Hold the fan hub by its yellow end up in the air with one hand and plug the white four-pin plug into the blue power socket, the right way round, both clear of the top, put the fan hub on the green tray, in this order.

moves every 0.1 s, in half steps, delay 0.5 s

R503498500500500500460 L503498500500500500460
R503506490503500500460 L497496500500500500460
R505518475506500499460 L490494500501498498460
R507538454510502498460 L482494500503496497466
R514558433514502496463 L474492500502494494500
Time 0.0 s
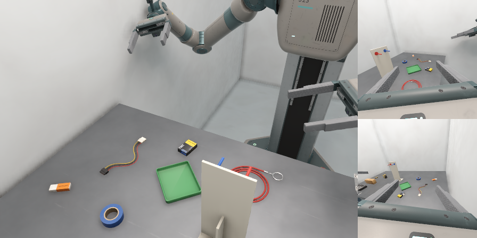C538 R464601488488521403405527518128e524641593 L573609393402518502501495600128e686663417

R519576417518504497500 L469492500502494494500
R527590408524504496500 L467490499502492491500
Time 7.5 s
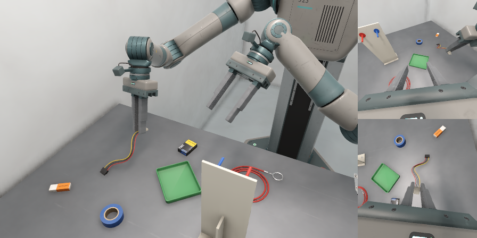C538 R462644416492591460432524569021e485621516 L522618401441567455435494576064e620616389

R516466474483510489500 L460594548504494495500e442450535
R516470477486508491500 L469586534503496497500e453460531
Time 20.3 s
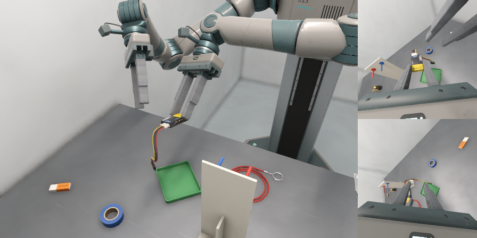C538 R471602394510567427462571560046e485614503 L496608387461562432434533568039e598561394

L503636515
L506640524
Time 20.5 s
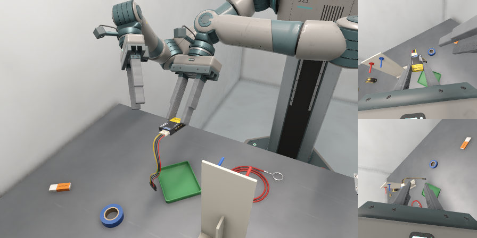C538 R469602394512565425464573558046e485615503 L494608381466567434422520560039e597563395

L511636527
L511626527
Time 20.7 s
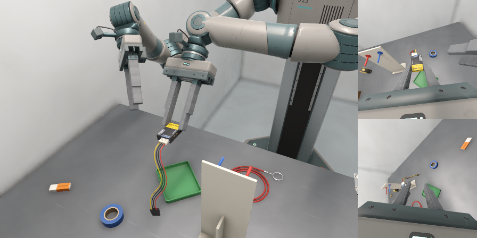C538 R468602394513565425464574557046e485615503 L492611378471571436413509548039e594566398

L511610527
L509590523
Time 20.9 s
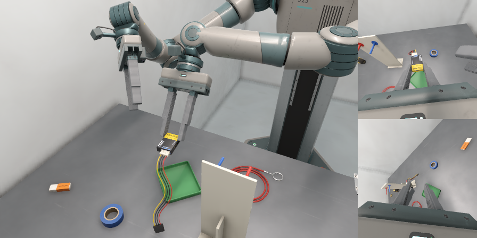C538 R467602394513565425464574557046e485615503 L491620377474573437408501539039e592572400

L509564518
L508544512
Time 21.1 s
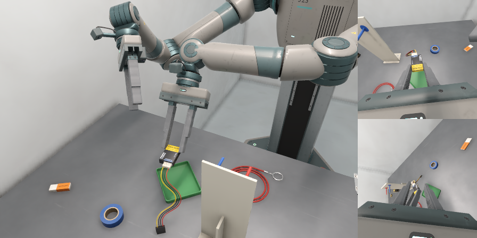C538 R468602394513565425464574557046e485615503 L491632379475574437407500537039e591579402

L506522505
hold
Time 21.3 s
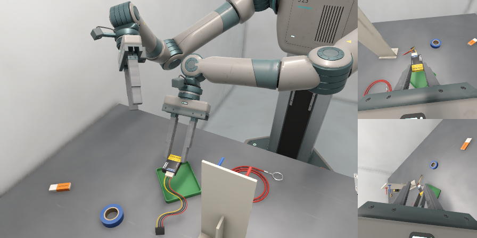C538 R468602394513565425464574557046e485615503 L492643381475573437407500537039e591586403

hold
hold
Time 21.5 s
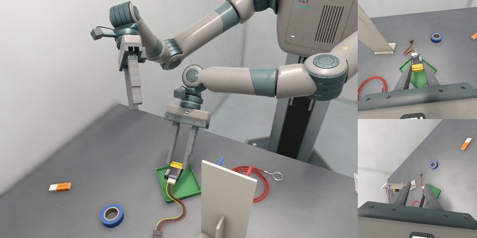C538 R468602394513565425464574557046e485615503 L493652383475573437407500537039e592591404

hold
hold
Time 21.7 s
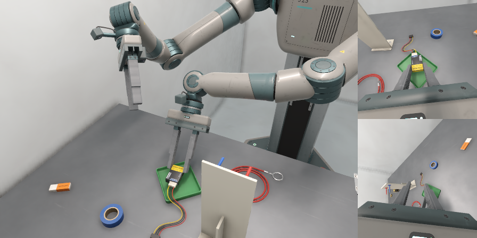C538 R468602394513565425464574557046e485615503 L493657384475573437407500537039e592594405

hold
hold
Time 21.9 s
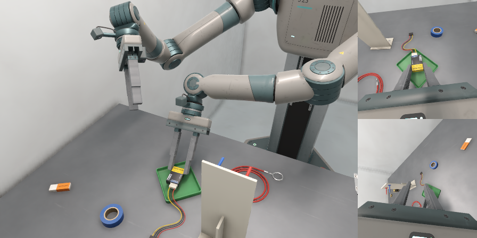C538 R468602394512565425464574557046e485615503 L493658385475573437407500537039e592594406

hold
L503500503
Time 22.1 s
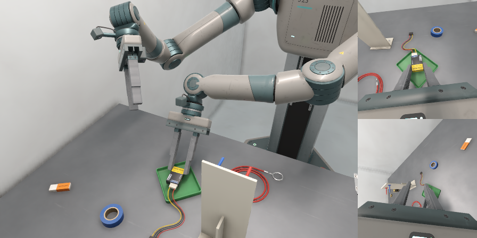C538 R468602394513565425464574557046e485615503 L493658385475574437407500537039e592594406

L502504501500498500500
L502508501
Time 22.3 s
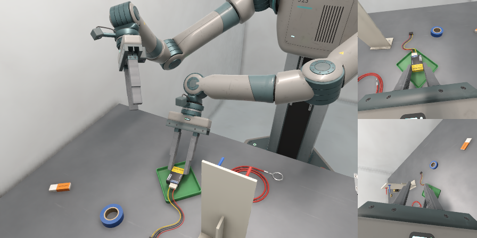C538 R468602394513565425464574557046e485615503 L493658385475574437407500537039e592594406

L502510501
L502510501
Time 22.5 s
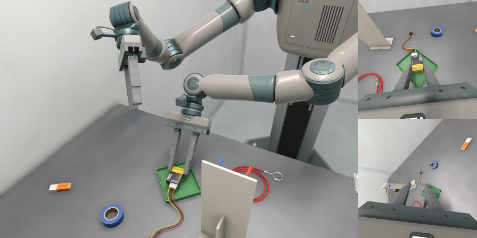C538 R468602394513565425464574557046e485615503 L493658385475574437407500537039e592594406

L502512501
L502512501
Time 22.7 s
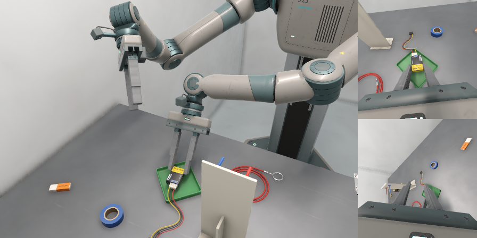C538 R468602394513565425464574557046e485615503 L493658385475574437407500537039e592594406

L503512503
L503512503
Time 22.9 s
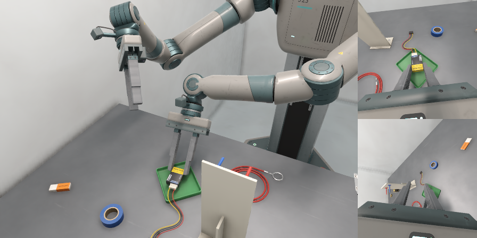C538 R468602394513565425464574557046e485615503 L493659385476574437407500536039e591595406

L504512501
L504512501
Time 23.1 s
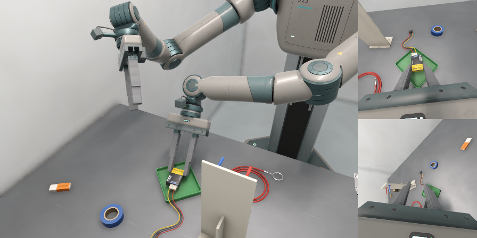C538 R468602394513565425464574557046e485615503 L493660385476574437407500536039e591595407

L503498500
hold
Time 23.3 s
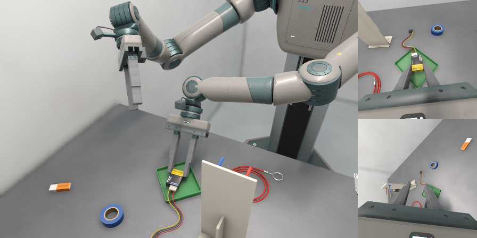C538 R468602394513565425464574557046e485615503 L493661385476574437407500536039e591596407

hold
hold
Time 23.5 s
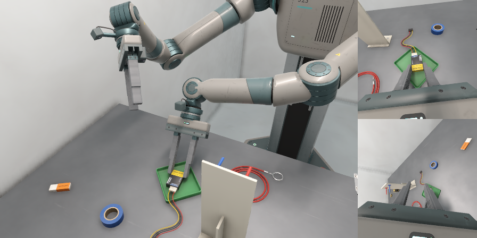C538 R468602394513565425464574557046e485615503 L493662385476574437407500536039e591597408

L504498501
hold
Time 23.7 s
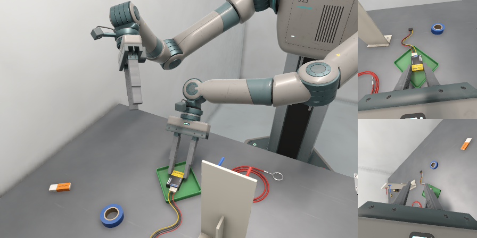C538 R468602394512565425464574557046e485615503 L493663385475573436407500536039e591597408

L504498501500500500515
hold
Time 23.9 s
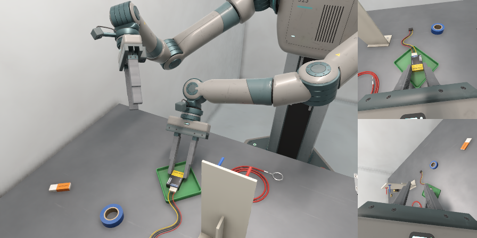C538 R468602394512565425464574557046e485615503 L493663385475573437407500536039e591597408

hold
L502496501
L502494501
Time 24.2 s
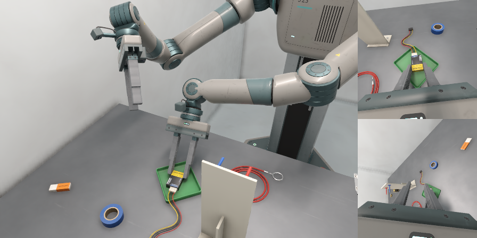C538 R468603394513565425464574557046e485615503 L493663385476574437407500536039e591597408

L503478505
L507460511
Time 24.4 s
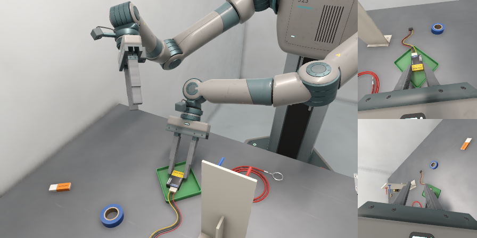C538 R468602394513565425464574557046e485615503 L493663385476573437407500536048e591597408

L510438519
L515424528
L516412537
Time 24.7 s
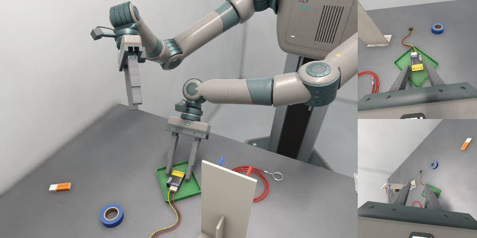C538 R468602394513565425464574557046e485615503 L493663385476574437407500536054e591597408

L518414541
L516426537
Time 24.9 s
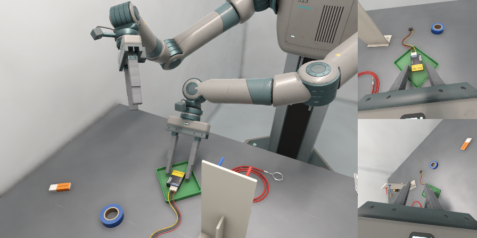C538 R468602394513565425464574557046e485615503 L493662385476574437407500536054e591597408

L514446527
L509468515
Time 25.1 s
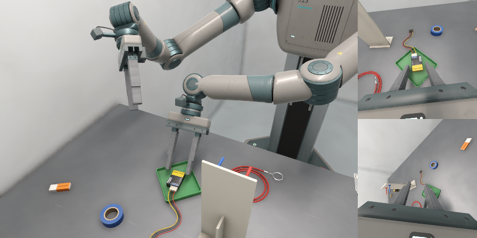C538 R468602394513565425464574557046e485615503 L493658386475574437407500536054e591594406

hold
hold
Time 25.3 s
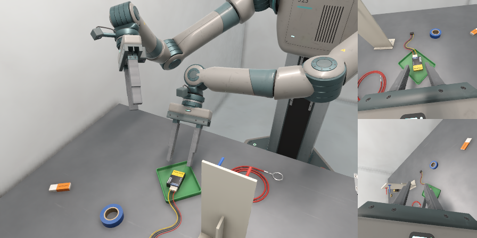C538 R468602394513565425464574557046e485615503 L494651389475573437407500536054e591591404

hold
hold
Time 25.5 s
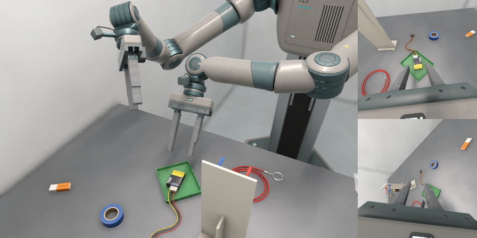C538 R468602394513565425464574557046e485615503 L496644392475573437407500536054e591588403

hold
hold
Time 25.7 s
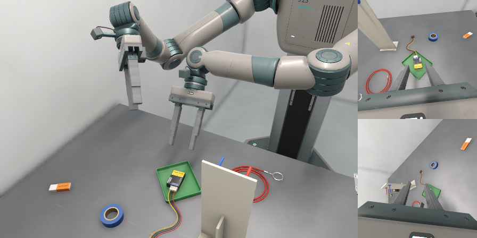C538 R468602394513565425464574557046e485615503 L496641394475573437407500536054e591586403

hold
hold
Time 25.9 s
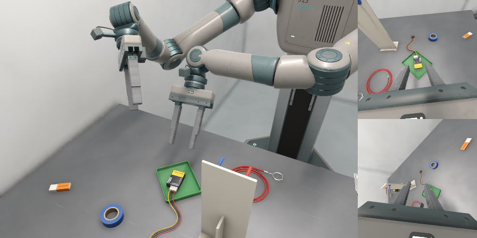C538 R468603394513565425464574557046e485615503 L496640394476574437407500536054e591586403

hold
hold
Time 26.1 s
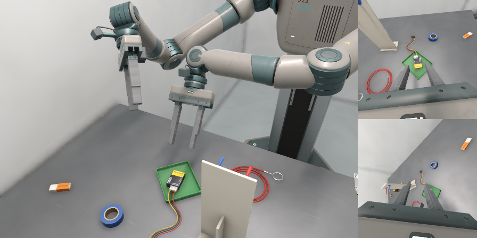C538 R468602394513565425464574557046e485615503 L496640394476574437407500536054e591586403

hold
hold
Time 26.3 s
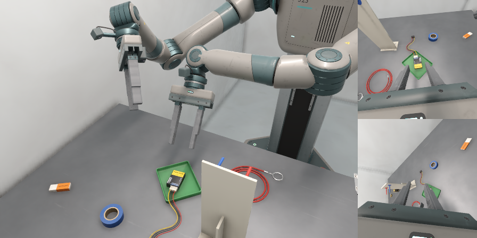C538 R468602394513565425464574557046e485615503 L496640394476574437407500536054e591586403

hold
hold
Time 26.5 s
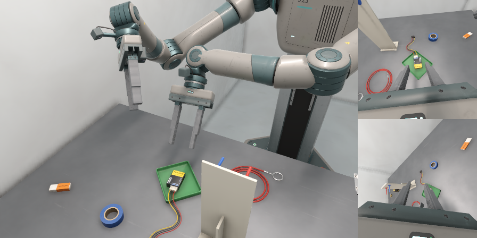C538 R468602394513565425464574557046e485615503 L496640394476574437407500536054e591586403

done
